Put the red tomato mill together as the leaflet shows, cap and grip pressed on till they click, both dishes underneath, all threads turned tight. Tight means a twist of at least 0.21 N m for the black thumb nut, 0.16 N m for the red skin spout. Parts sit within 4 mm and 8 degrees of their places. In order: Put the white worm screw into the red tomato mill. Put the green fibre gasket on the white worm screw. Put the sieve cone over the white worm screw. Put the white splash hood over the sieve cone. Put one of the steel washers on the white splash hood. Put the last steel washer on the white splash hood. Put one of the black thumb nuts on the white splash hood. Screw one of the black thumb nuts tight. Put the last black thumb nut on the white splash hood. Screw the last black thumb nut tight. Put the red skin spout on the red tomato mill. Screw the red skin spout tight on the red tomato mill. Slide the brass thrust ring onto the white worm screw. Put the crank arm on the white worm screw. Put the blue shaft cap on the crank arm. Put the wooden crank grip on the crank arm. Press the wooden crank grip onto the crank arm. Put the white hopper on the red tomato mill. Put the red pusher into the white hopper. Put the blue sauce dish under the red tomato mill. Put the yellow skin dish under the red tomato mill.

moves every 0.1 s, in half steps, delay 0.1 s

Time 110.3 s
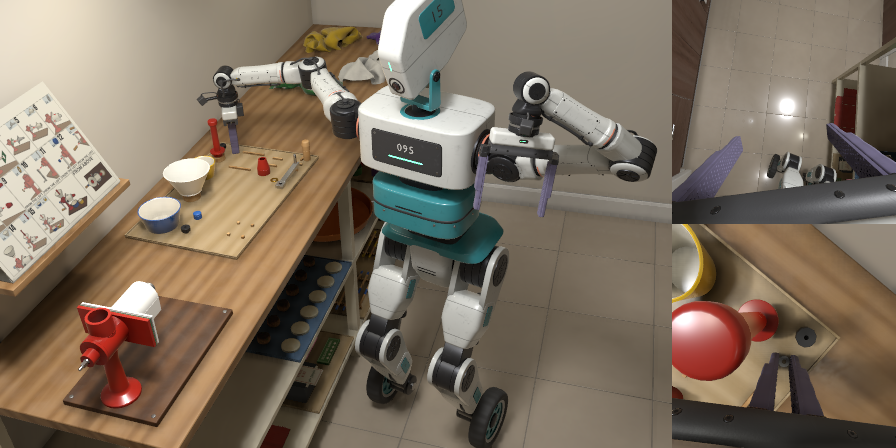C534 R398814827499600500487500599016e471740808 L580738599483596476402485510128e650720616

hold
R501504502502500499493
hold
hold
R500482500
R501456496
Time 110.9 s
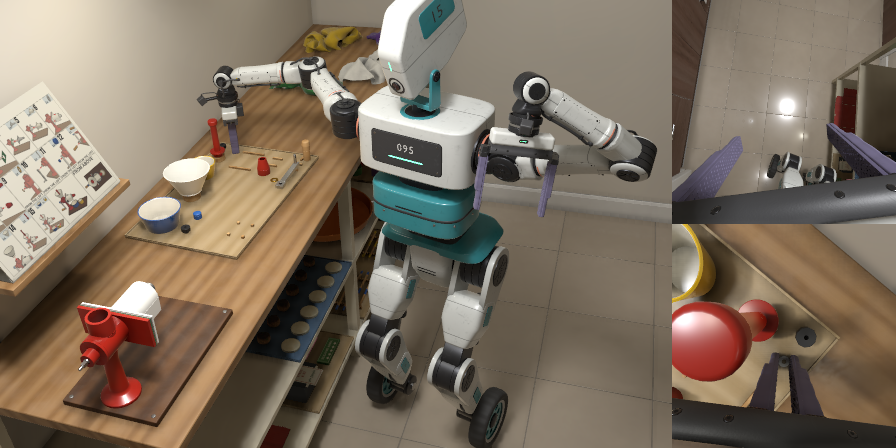C534 R398814827500600501487499599016e471740808 L580738599483596476402485510128e650720616

R504432473498500501500e513478502
R507422449496502499500e515474501
R509424430492504501500e520474502
R511430417488506502500e518480503
R511436410484508503500e518488503
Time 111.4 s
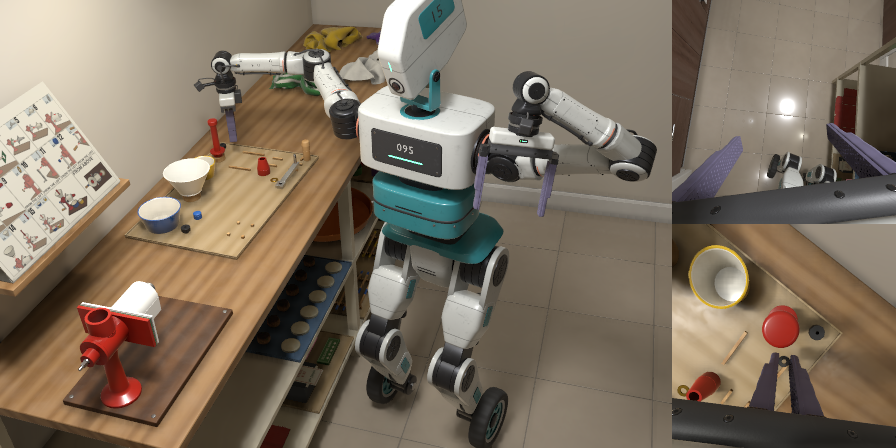C534 R399796817499600498489502599016e475733808 L580738599483595476402485510128e650720616

R511440404480510502500e513492502
R510442400478510503500e513494502
R510444398478510503500e509496501
R512448398479510500500e504502501
R512450398479510500500
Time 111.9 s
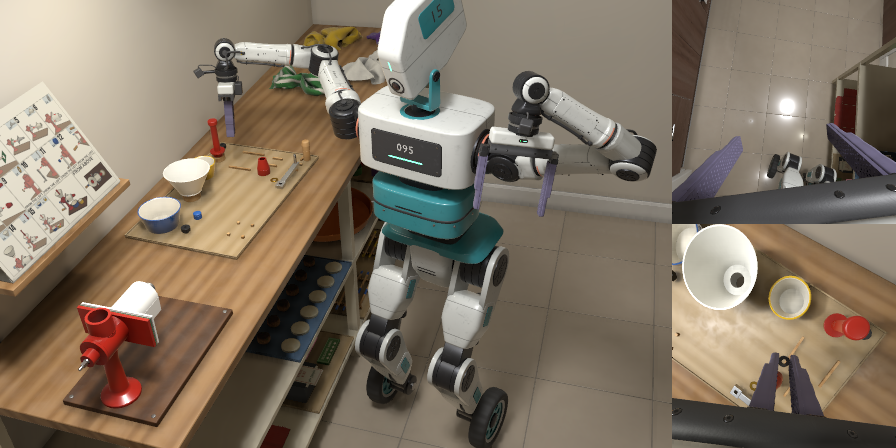C534 R403780791494598483497517598016e479730809 L580738599483595475402485510128e650720616

R509452396479510500500
R508454394479510500500
R510456394479510500500
R510458392479510500500
R508460393479510500500e482504497
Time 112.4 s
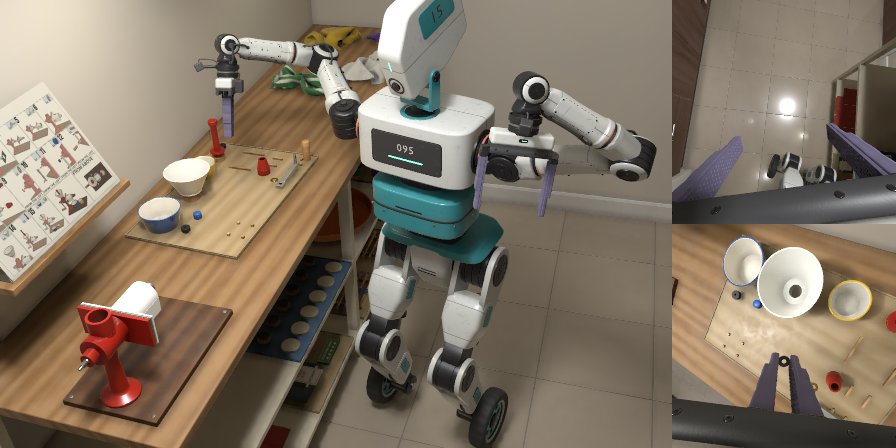C534 R406767763491594466506534594016e478729808 L580738599483596476402485510128e650720616

R508462393479510500500e475506495
R507464391481510500500
R505466391481510500500
R505470389480510498500
R505472389480510498500
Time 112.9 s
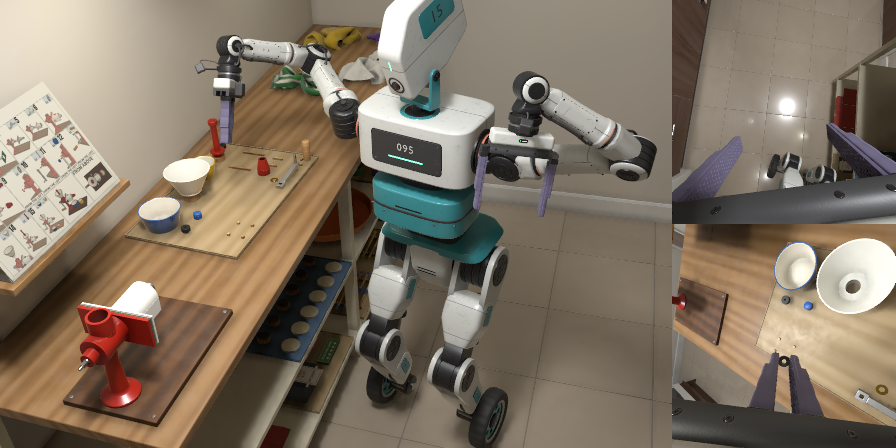C534 R408756733487587452515549586016e472729806 L580738599483595476402485510128e650720616

R505474389480510498500
R503476390481508500500e453498479
R501480391481508500500e448502475
R500482389480510498500e445502471
R498486387479510498500
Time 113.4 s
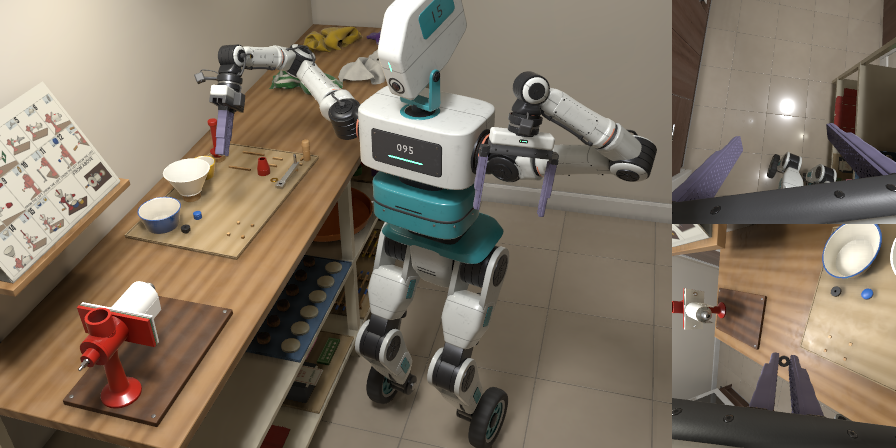C534 R409750703484578440524562575016e459727801 L580738599483595476402485510128e650720616

R498488387479510498500
R496492388480510498500
R494496389480508498500
R491498387479508498500e425544436
R491502387478510497500e420572419
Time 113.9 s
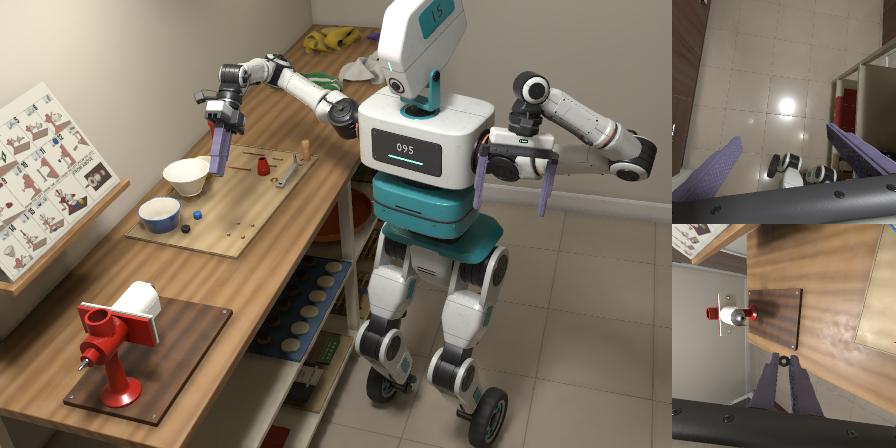C534 R409747672481567428532573560016e441729788 L580738599483595475402485510128e650720616

R490506388478510497500e424592405
R486510389477510499500e440592397
R484512390477510499500e457580405
R482516390476508497500
R481520393477508499500
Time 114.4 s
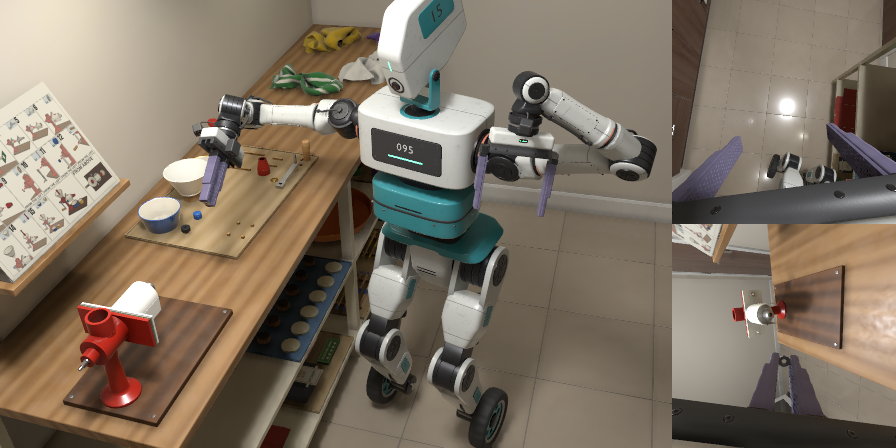C534 R407750641476552418539582541016e423751762 L580738599483595476402485510128e650720616

R477524396477510499500
R476530397474508498500
R474534399472508498500
R471536402472508498500
R469538403472508498500
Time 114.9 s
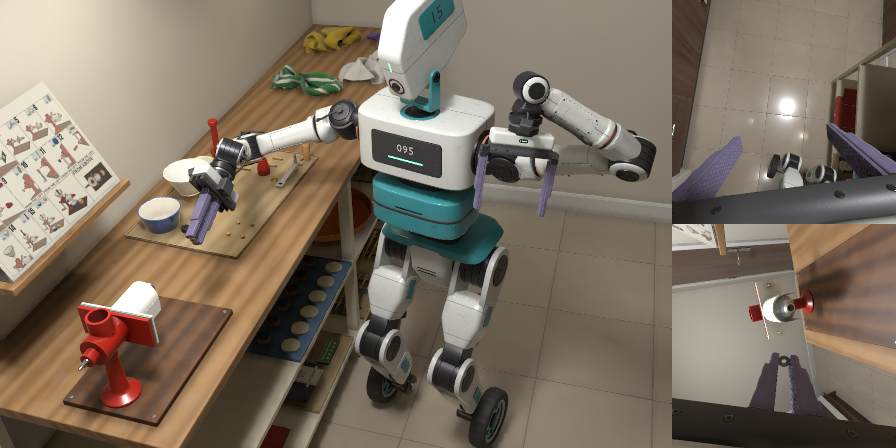C534 R401756612472532410544588518016e422769740 L580738599483595475402485510128e650720616

R466542406470508499500
R465544408470508499500e542560426
R461544410472506498500e546550420
R461544412475506500500e551542410
R463538417484504501500e538514415
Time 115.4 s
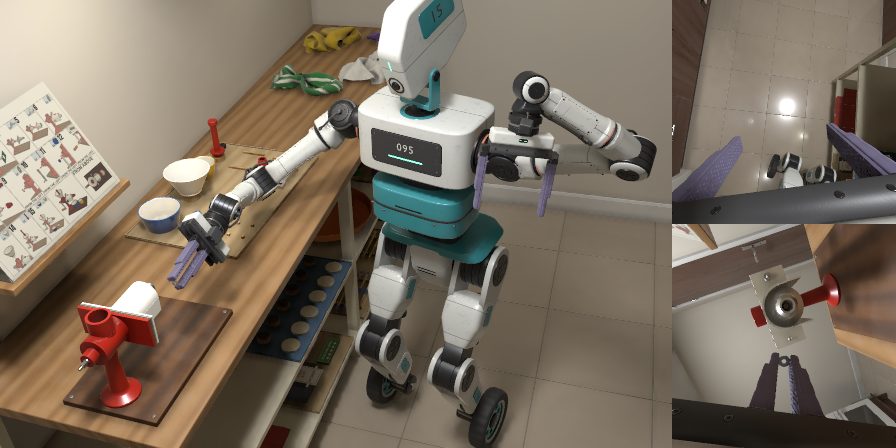C534 R393766586467508406548587491016e431785719 L580737599483595475402485510128e650720616

R468526424e517480421
R472512440e505466437
R480504456e502468453
R486502475e502478472
R491502490500502500500e500488487
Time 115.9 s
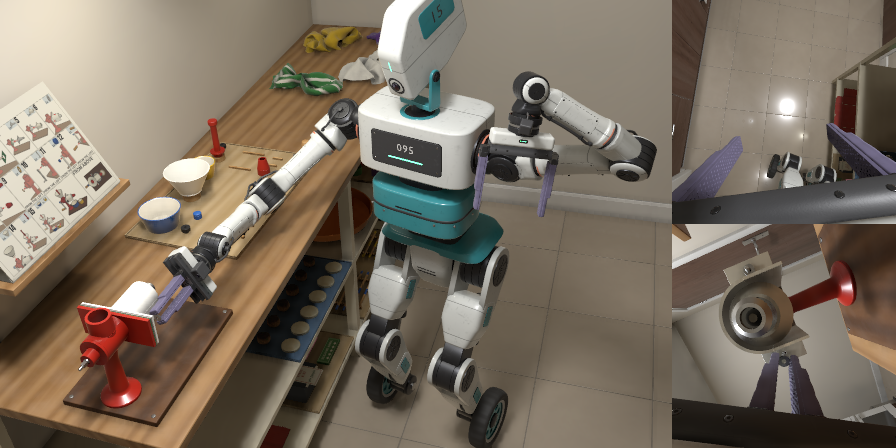C534 R386772567466501406548586484016e436781700 L580738599483596476402485510128e650720616

hold
R496500501
hold
hold
hold
R499498498502502499500
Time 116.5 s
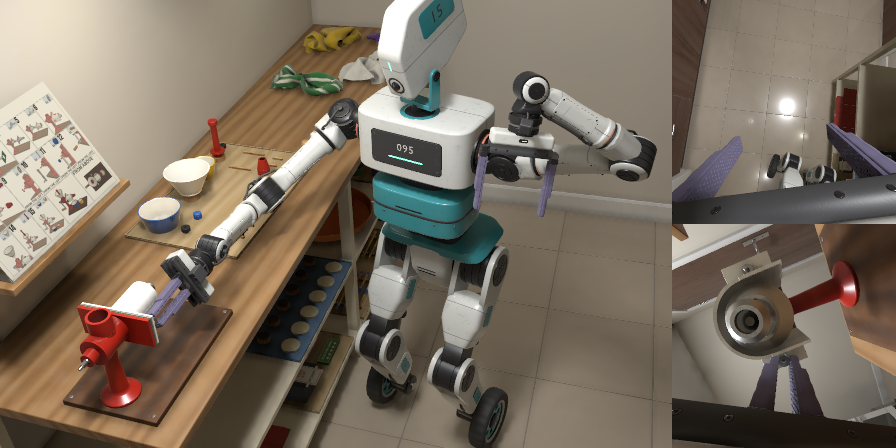C534 R385772566465501406547586483016e436780698 L580738599483595476402485510128e650720616

R497498490
R495500485
hold
hold
hold
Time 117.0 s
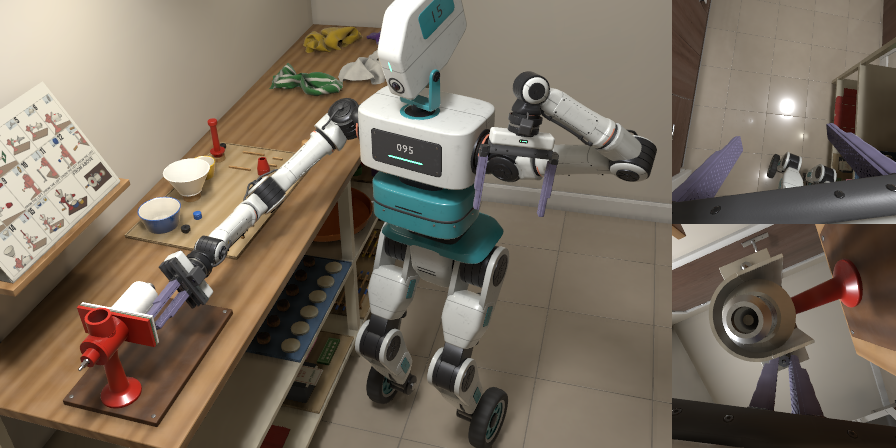C534 R384772564465502406548586483016e437778696 L580738599483596476402485510128e650720616

R498500492
R495500485
R495500485
R496500487
R496500493
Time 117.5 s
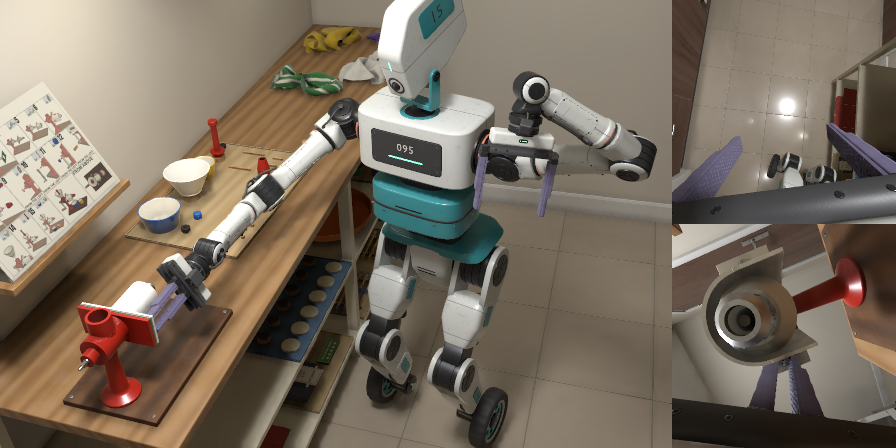C534 R383772561465502406547586484016e437775694 L580738599483595476402485510128e650720616

hold
R499500498
hold
R499500498500500500510
hold
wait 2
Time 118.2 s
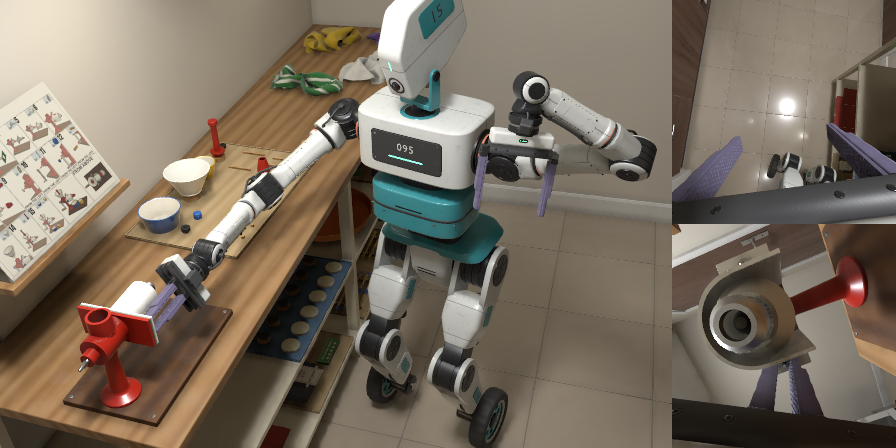C534 R383772561465501406547587484016e436773693 L580738599483595476402485510128e650720616

hold
hold
hold
hold
hold
